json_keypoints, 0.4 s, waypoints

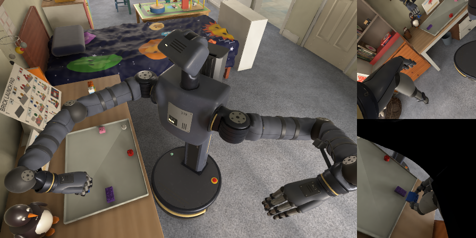R 550 -137 179, 0 0 -100, -85 53 0, 15, tips 15 26 124, 15 66 125, 7 45 63, -10 43 56, -22 42 51. L 222 470 284, 0 0 -100, -71 70 0, 96, tips 15 12 123, 21 -106 124, 4 -106 125, -13 -107 122, -28 -104 102. Base. Camera 595 317 902, -56 -38 -74, -57 82 2
{"right": {"points": [550.1, -137.3, 299.1, 564.7, -146.4, 179.1, 535.4, -128.2, 179.1], "thumb": [15.4, 25.8, 124.0], "index": [14.8, 65.5, 125.3], "middle": [6.8, 45.1, 62.5], "ring": [-10.0, 43.3, 55.7], "little": [-21.7, 41.7, 50.9]}, "left": {"points": [221.8, 470.3, 404.3, 180.8, 510.8, 284.1, 263.2, 429.1, 284.5], "thumb": [15.1, 12.0, 123.1], "index": [21.1, -105.7, 124.2], "middle": [4.0, -106.2, 125.3], "ring": [-12.5, -106.9, 121.6], "little": [-28.1, -104.4, 102.2]}, "base": [0.0, 0.0, 0.000]}

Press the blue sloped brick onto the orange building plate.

{"right": {"points": [550.0, -137.2, 298.8, 558.8, -142.6, 178.8, 541.5, -131.9, 178.8], "thumb": [18.7, 60.1, 110.1], "index": [21.6, 30.3, 109.3], "middle": [6.8, 44.4, 63.1], "ring": [-10.3, 42.8, 55.8], "little": [-20.9, 40.9, 51.8]}, "left": {"points": [222.0, 470.5, 404.5, 181.1, 510.9, 284.2, 263.4, 429.2, 284.7]}, "base": [-19.0, 0.0, 0.000]}
